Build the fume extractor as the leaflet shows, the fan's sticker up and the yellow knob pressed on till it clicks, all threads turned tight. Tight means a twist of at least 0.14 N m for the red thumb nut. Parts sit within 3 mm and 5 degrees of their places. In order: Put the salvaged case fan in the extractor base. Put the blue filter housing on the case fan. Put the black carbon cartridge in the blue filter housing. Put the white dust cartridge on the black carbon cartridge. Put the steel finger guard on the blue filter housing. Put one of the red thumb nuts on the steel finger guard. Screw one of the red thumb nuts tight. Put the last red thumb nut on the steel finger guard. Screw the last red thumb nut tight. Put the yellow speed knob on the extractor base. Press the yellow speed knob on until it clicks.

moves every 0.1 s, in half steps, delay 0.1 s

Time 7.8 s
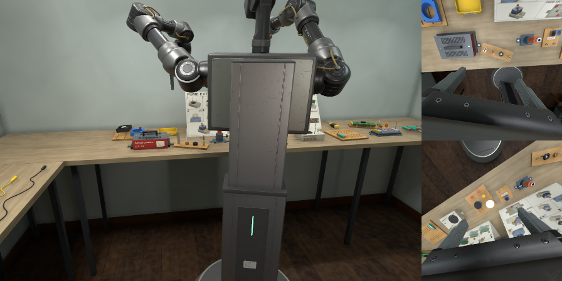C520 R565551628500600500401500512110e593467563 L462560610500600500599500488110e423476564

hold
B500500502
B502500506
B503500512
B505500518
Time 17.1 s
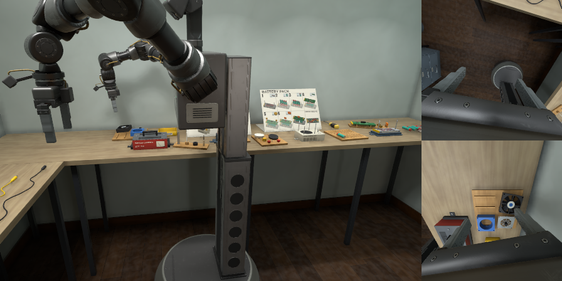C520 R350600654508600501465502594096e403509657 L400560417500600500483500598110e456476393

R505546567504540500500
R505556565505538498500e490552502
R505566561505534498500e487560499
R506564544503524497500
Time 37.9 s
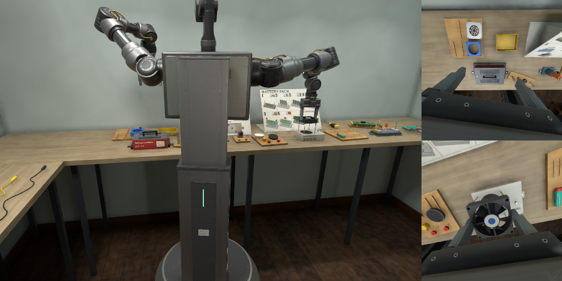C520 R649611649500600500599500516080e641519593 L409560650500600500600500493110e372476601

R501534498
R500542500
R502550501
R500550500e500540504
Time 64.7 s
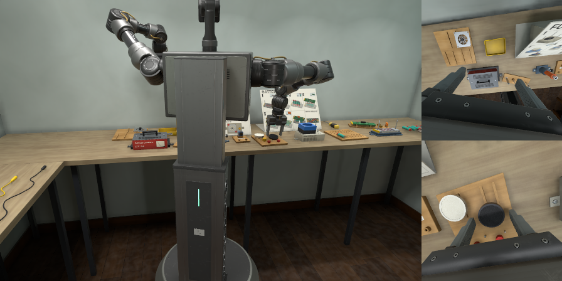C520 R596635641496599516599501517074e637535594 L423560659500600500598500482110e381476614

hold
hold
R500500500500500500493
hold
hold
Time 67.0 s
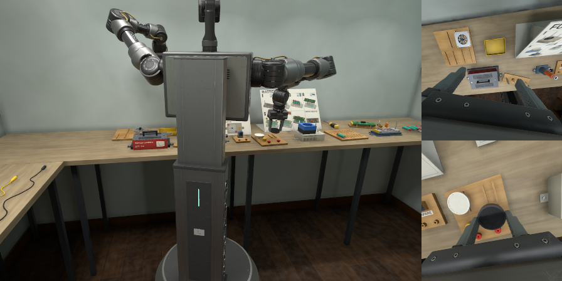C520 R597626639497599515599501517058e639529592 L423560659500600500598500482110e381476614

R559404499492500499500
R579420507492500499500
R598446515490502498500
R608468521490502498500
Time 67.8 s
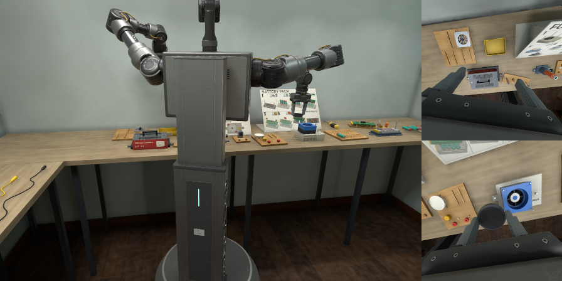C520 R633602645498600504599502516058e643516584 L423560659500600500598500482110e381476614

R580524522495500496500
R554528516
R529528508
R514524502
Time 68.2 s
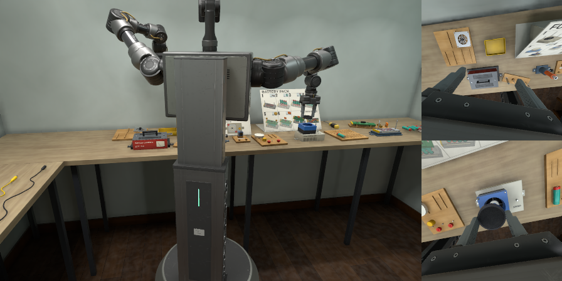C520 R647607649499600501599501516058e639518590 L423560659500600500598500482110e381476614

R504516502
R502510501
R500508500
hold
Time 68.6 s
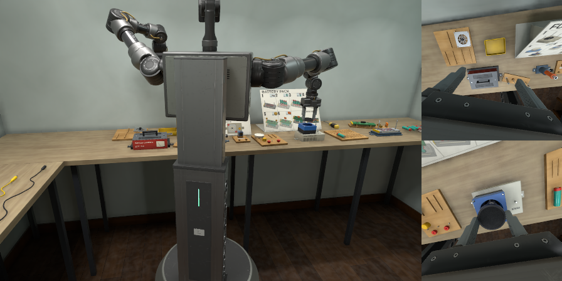C520 R649610649499600501599500516058e639520591 L423560659500600500598500482110e381476614

hold
R500500500
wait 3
R500506500
R498512499
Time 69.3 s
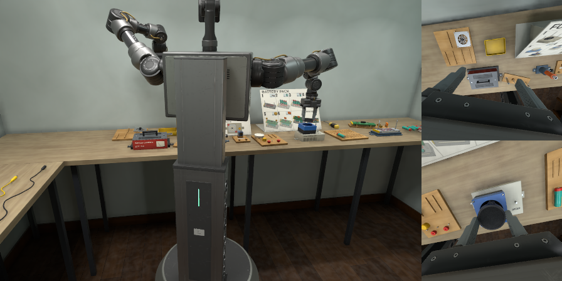C520 R649611649499600501599500516058e639521591 L423560659500600500598500482110e381476614

R498516499
R499518502
R500516500
R500512500497498501500
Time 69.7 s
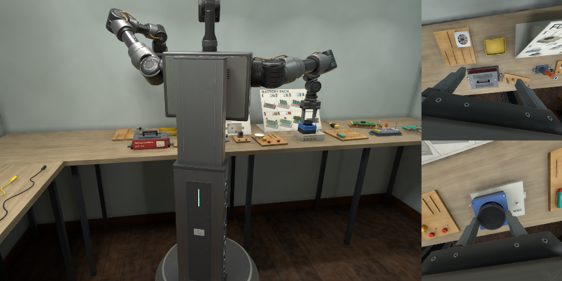C520 R649615649499600501599500516058e638522592 L423560659500600500598500482110e381476614

R500508500
R500506500500500500500
R501506498
R501506498
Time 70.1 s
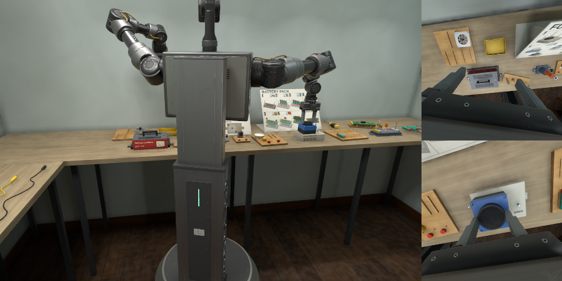C520 R649616649499600500599501517058e638524593 L423560659500600500598500482110e381476614

hold
R500504500
R499506502
R500506500
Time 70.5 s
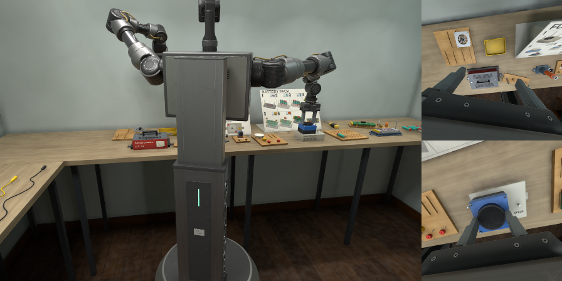C520 R649618649499600500599501517058e638524593 L423560659500600500598500482110e381476614

hold
hold
R498500499
hold
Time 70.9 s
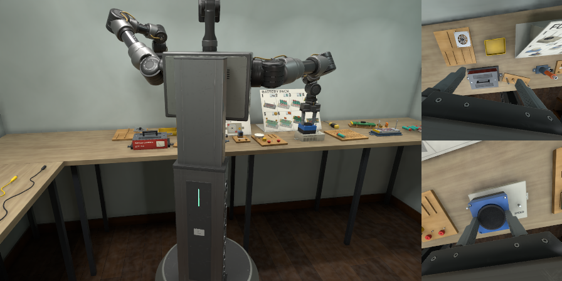C520 R649618649499600500599501517058e638525593 L423560659500600500598500482110e381476614

hold
R500500500500500500510
hold
hold
hold
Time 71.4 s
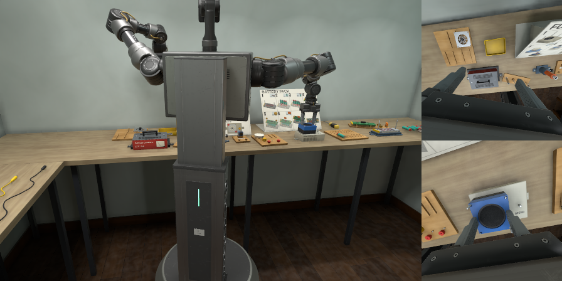C520 R649618649499600500599501517068e638525593 L423560659500600500598500482110e381476614

hold
hold
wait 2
R498472499
R491446501500500500506
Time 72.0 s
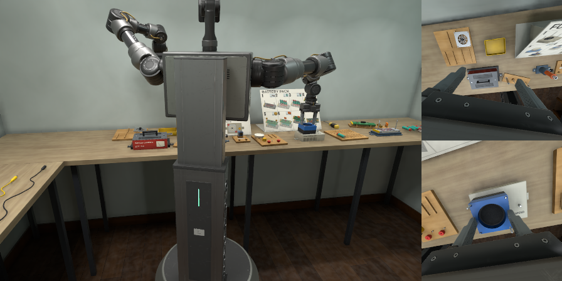C520 R649618649499600500599501517068e638525593 L423560659500600500598500482110e381476614

R459438500
R424450496
R399464497
R393478497
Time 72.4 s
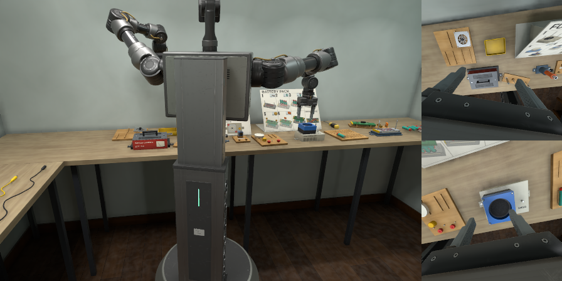C520 R641608649499600501599501517074e639518591 L423560659500600500598500482110e381476614

R390490498e484484517
R389496497e479488524
R389498495e474492530
R389500495500500500500e468484534
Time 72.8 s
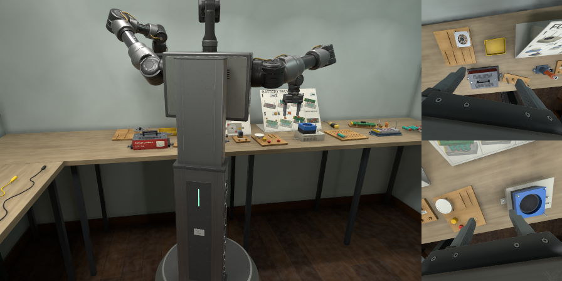C520 R619605648500600500599500517074e636515593 L423560659500600500598500482110e381476614

R389506497e462482540
R390512498
R391522496
R398532496
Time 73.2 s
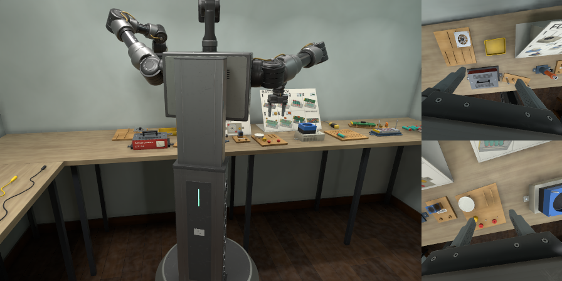C520 R596606647500600501599500517074e629513601 L422560659500600500598500482110e381476614

R415546497
R432556498
R457554499
R480544500
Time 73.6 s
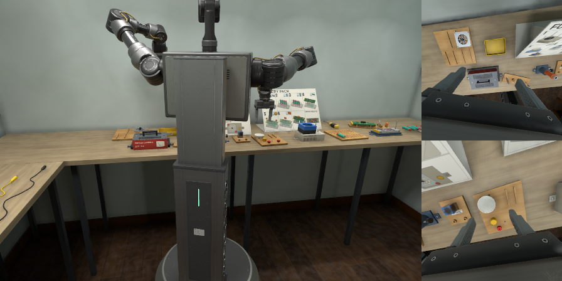C520 R577615646500600500599500517074e619519611 L422560659500600500598500482110e381476614

R494532500
R500522500500500500500
R501514498
R500508500
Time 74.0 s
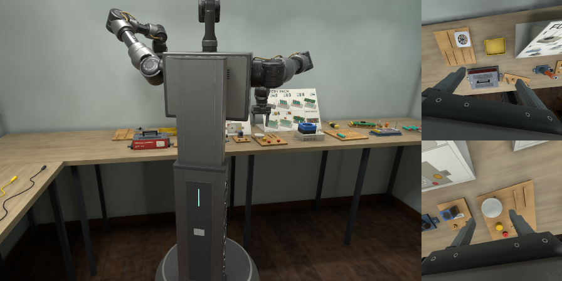C520 R575622646500600500599500517074e617524613 L423560659500600500598500482110e381476614

R500506500
R500504500
hold
hold
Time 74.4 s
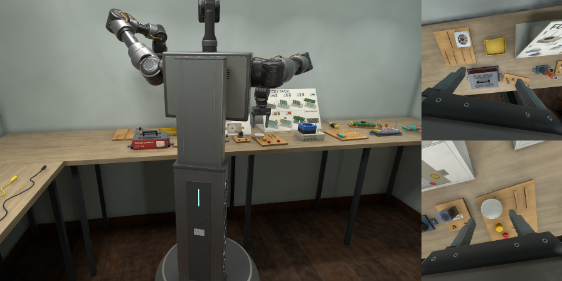C520 R575623646500600500599500517074e617525613 L422560659500600500598500482110e381476614

R500522500
R500542500
R500552500
R499546502
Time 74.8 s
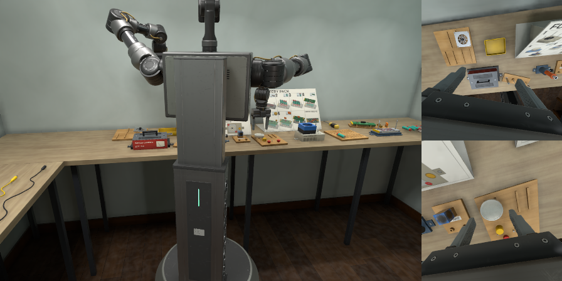C520 R575628646500600500599500517074e617529614 L422560659500600500598500482110e381476614

R500536500
R501526498
R500512500
hold
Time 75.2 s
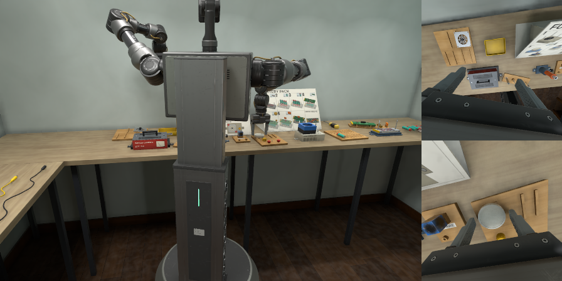C520 R575636646500600500599500517074e615534614 L423560659500600500598500482110e381476614

R500500500
R500500500500500500493e497492503
hold
hold
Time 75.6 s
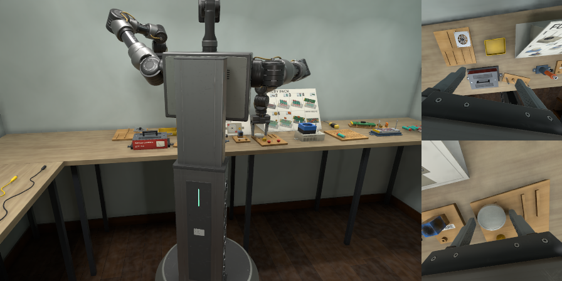C520 R575636647500600500599500517074e615534614 L423560659500600500598500482110e381476614

R500498500500500500493
R500500500500500500493
R500500500500500500493
R500500500500500500493
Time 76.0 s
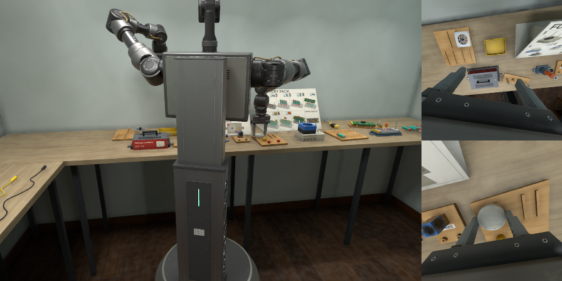C520 R575636647500600500599500517059e615533615 L423560659500600500598500482110e381476614

hold
R500500500500500500493
R501500498500500500504
hold
hold
R500500500
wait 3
R500486500
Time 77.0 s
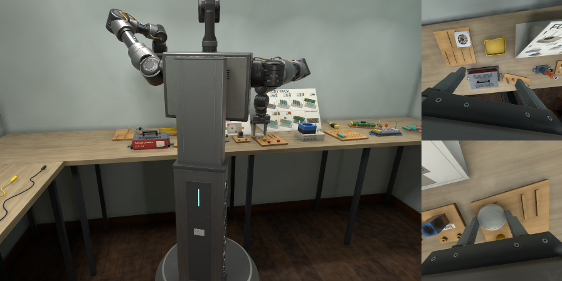C520 R575636646500600500599500517058e615533615 L422560659500600500598500482110e381476614

R500468500
R502444501
R507426499
R522408500
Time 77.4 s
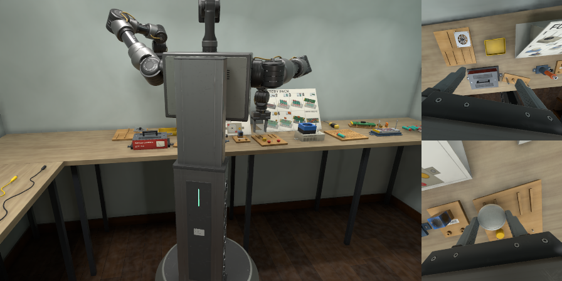C520 R575630646500600500599500517058e616530614 L423560659500600500598500482110e381476614

R537404500
R560410501
R580426501
R595446501
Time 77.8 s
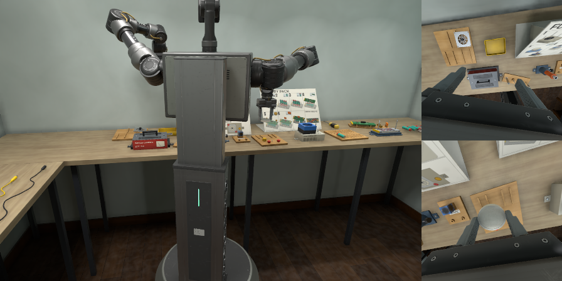C520 R584609647500600500599500517058e622517608 L422560659500600500598500482110e381476614

R605462503e542472450
R609478504e538484455
R611486505e534492460
R611494503e530500465
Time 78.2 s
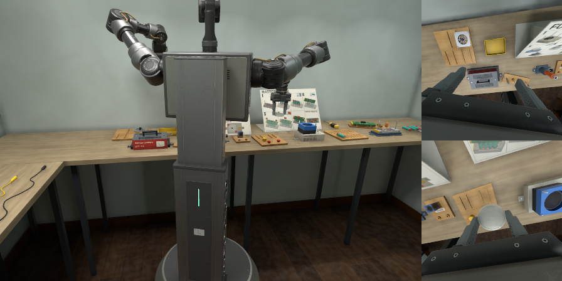C520 R606602648499600500599501517058e631512598 L423560659500600500598500482110e381476614

R612500501e523500471
R614506502
R611510503
R604516504
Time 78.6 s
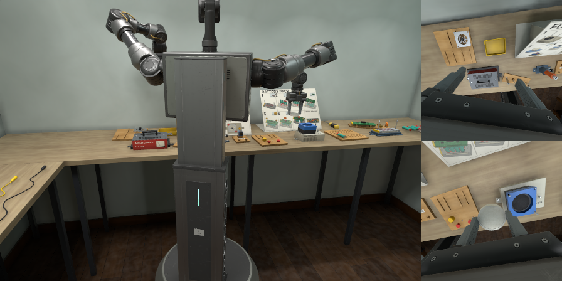C520 R629602648499600500599501517058e637512592 L423560659500600500598500482110e381476614

R594520504
R571524501
R545524501
R524524499
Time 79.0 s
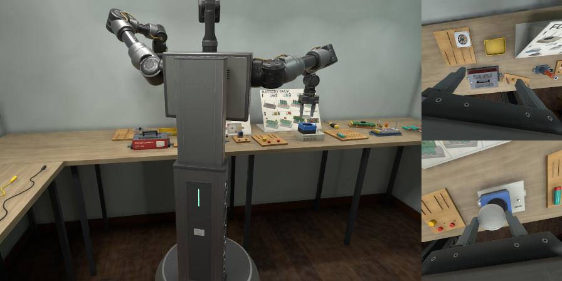C520 R647607649499600500599501517058e638516592 L423560659500600500598500482110e381476614

R511518500
R504514502
R502510501e502516501
R500506500
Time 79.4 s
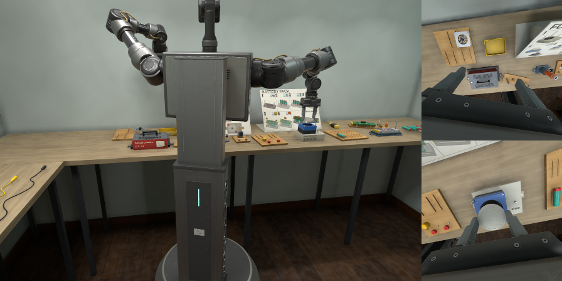C520 R649611649500600500599500517058e637519593 L423560659500600500598500482110e381476614

R501504498
R498502499
hold
hold
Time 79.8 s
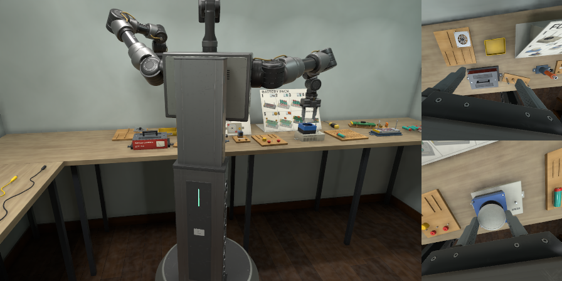C520 R649611649500600500599500517058e638520592 L423560659500600500598500482110e381476614

hold
R500510500
R500518500499500502500
R500522500
R500520500
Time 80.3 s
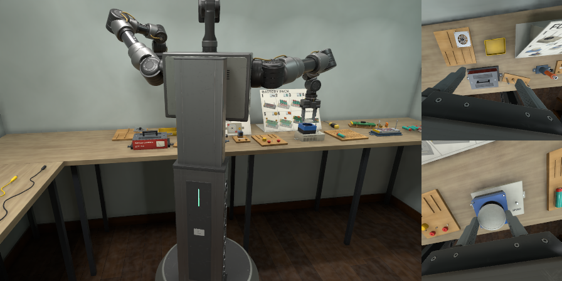C520 R649613649500600500599500517058e637522593 L423560659500600500598500482110e381476614

R498516499
R498510499
R500506500
R500504500
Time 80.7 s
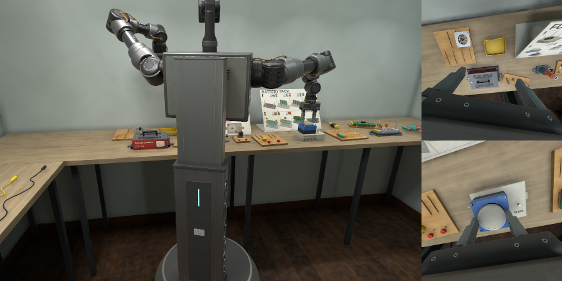C520 R649617649499600500599501517058e637524594 L423560659500600500598500482110e381476614

R500504500
R500504500
R500506500
R500506500
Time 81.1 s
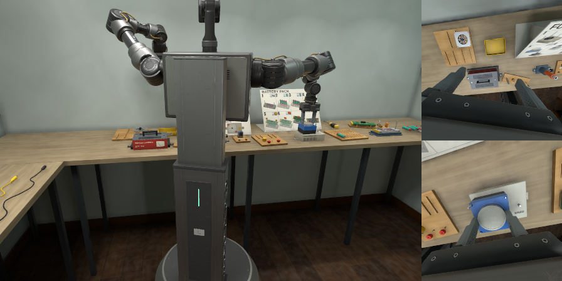C520 R649618649499600500599501517058e637524594 L423560659500600500598500482110e381476614

hold
hold
R498500499
hold
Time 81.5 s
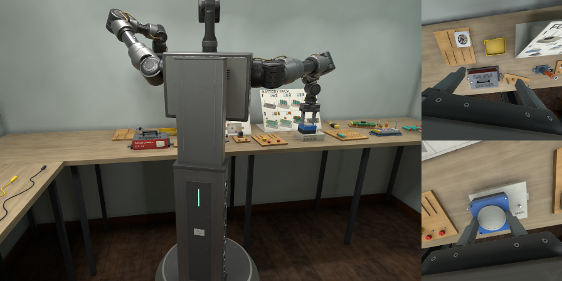C520 R649618649499600500599501517058e637525594 L423560659500600500598500482110e381476614

hold
hold
R500500500500502500510
hold
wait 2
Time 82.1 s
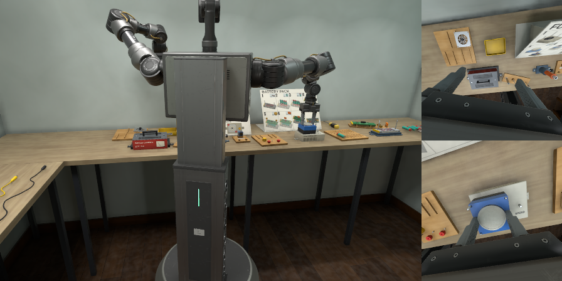C520 R649618649499600500599501516059e637525594 L423560659500600500598500482110e381476614

hold
hold
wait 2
R500474500
R496446498500500500493
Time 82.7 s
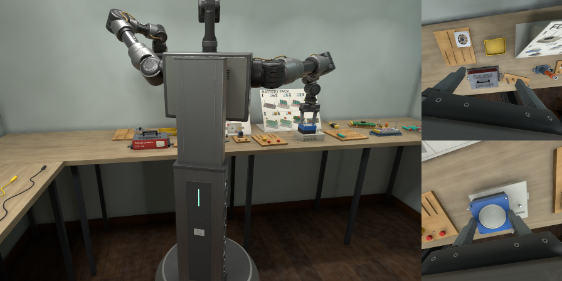C520 R649618649499600500599501516068e637525594 L423560659500600500598500482110e381476614

R479424493
R459416485500500500493
R446414480500500500493
R438418478500500500493e505442472
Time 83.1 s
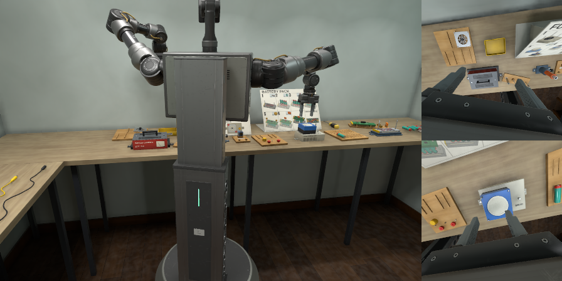C520 R643603648500600500599500516054e639517590 L423560659500600500598500482110e381476614

R433420479500500500493e498438478
R431422478498500499493e493436480
R430424475497500501493e490440483
R428426475497500501493e483434484
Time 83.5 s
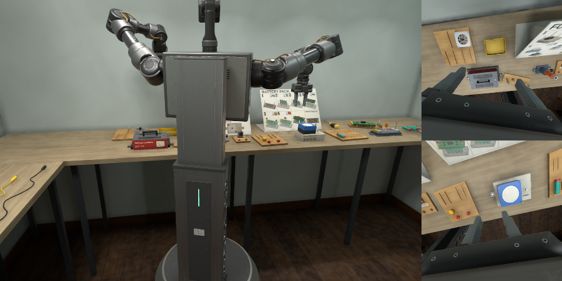C520 R630586643500600501599500516040e640505584 L423560659500600500598500482110e381476614

R428428476499500502493e480434485
R428428476500500500493e475432487
R426426476e470432488
R428430475e470442490
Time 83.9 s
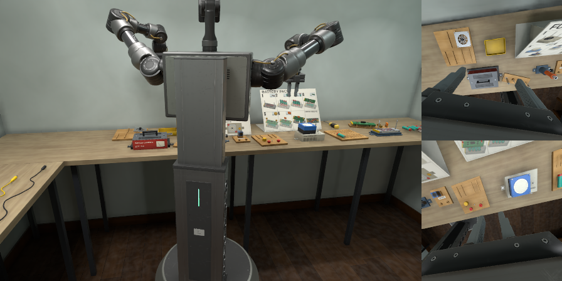C520 R615571638500600501599499516030e636491581 L423560659500600500598500482110e381476614

R438440478e473452491
R450452484e473454491
R472474490e478466495
hold
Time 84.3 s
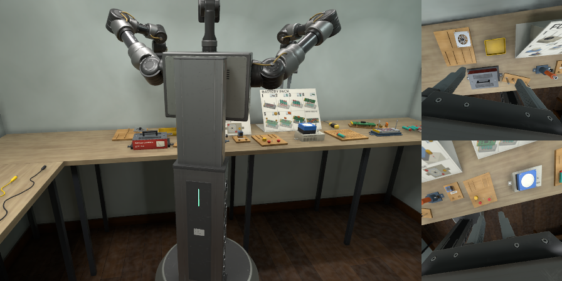C520 R604560634501600501599499516030e630480578 L422560659500600500598500482110e381476614

R500500500
hold
hold
B500500501
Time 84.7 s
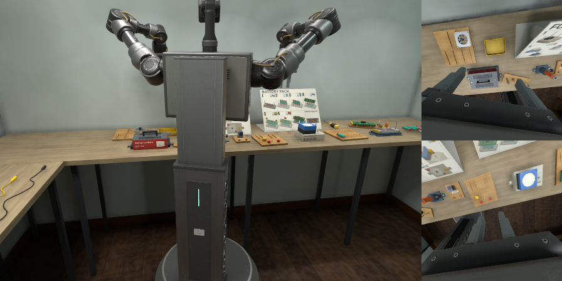C520 R603560634500600500599500516030e629478578 L423560659500600500598500482110e381476614

B500500506
B500500514
B500500523
R497498501 B500500530
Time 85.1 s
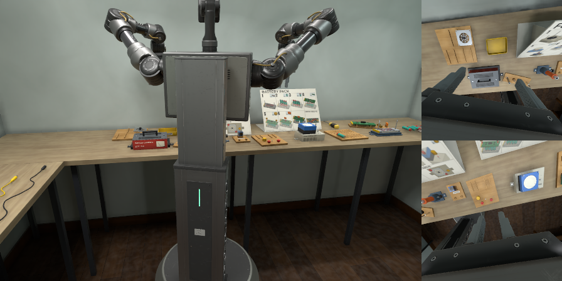C520 R601560636500600500598500518030e628478580 L420560657500600500599500485110e380476612

L496500498 B500500537
R497500501 L496500498 B500500544
R497500501 B500500551
L498500499 B500500557
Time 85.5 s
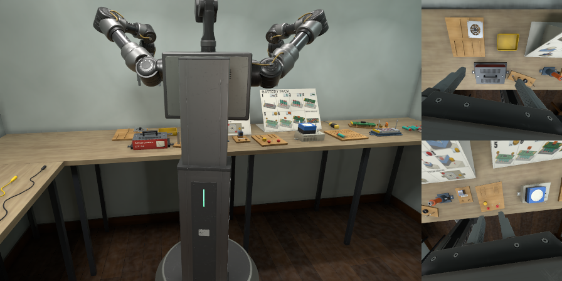C520 R588560648500600500596500529030e622478594 L405560647500600500600500496110e371476600

R498498499500498500500 B500500562
B500500567
R498500499 L499500497 B500500572
B500500577
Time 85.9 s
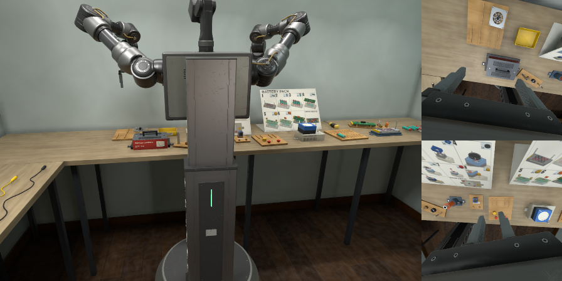C520 R564559663500600500588500547030e609478615 L385560628500600500599500515110e361476577

B500500579
L498500499 B500500581
B500500584
B500500586
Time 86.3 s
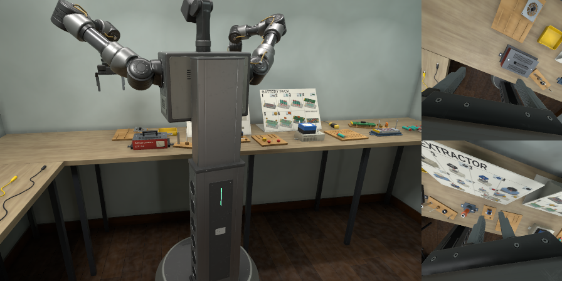C520 R531560675500600500575500567030e586478639 L365561600500600500593500537110e354476544

B500500587
B500500587
B500500586
B500500585
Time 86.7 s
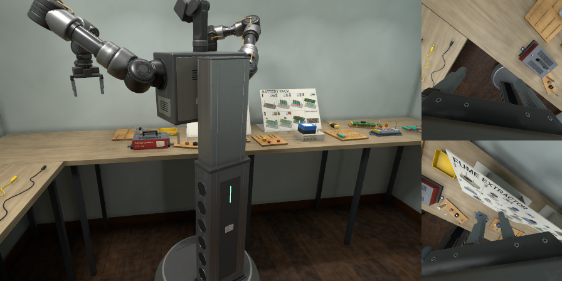C520 R493560679500600500555500583030e556478658 L351561564500600500580500560110e354476508

B500500583
B500500581
B500500576
B500500573
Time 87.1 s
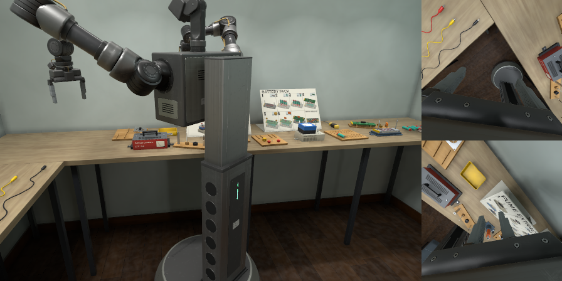C520 R457560674500600500534500594030e523478669 L347561529500600500564500577110e364476475

B500500568
B500500564
B500500558
B500500552
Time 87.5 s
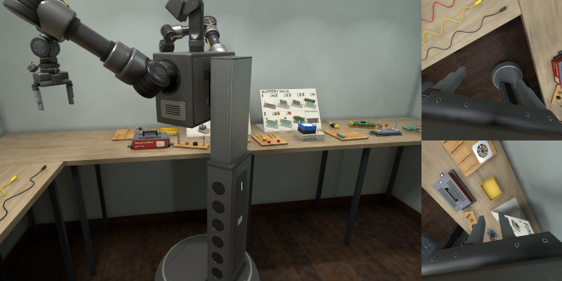C520 R433560665500600500517500599030e494478672 L350561503500600500549500587110e378476449

R502500501 B500500545
L501498503 B500500538
B500500530
B500500523
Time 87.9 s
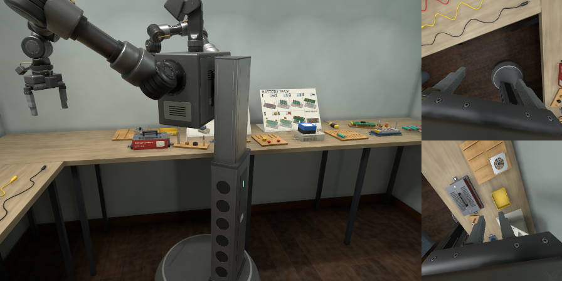C520 R414560655500600500502500600030e475478670 L355560482500600500536500593110e390476434

R503500503 L501500503 B500500516
R503500503500502500500 L498500504 B500500508
hold
R502500501
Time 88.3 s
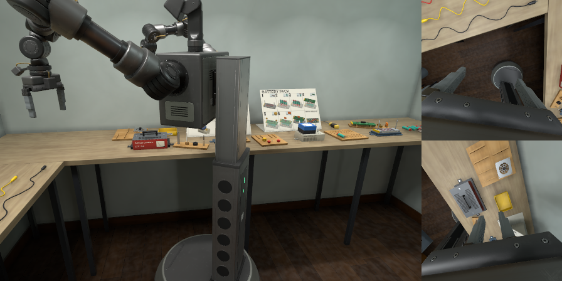C520 R409560652500600500499500600030e468478669 L357560477500600500532500595110e395476429

L502500501
hold
hold
hold
